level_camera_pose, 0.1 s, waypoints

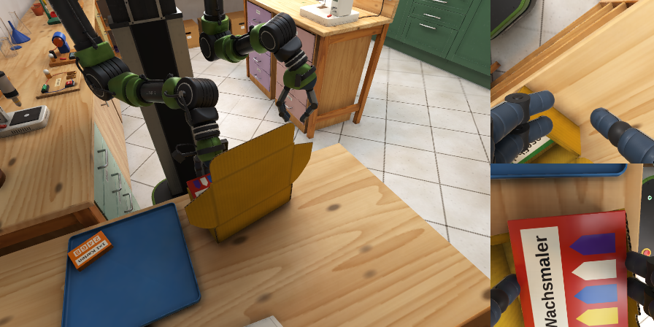R -118 514 465, -12 99 -5, -46 -1 89, 79, tips 0 -48 145, 12 48 147, -12 48 147. L 129 449 671, -5 98 -17, 95 0 -30, 29, tips 0 23 145, 12 -23 147, -12 -23 147. Base. Camera 1407, -3 69 72, 100 5 0
R471629366488599495454499589079t500500500i500500500m500500500 L532612418495598483595500470029t500500500i500500500m500500500 B500500500

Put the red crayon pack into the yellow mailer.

R498630381489599494446499584065t500519499i500485500m500485500 L532612418494598483595500470030
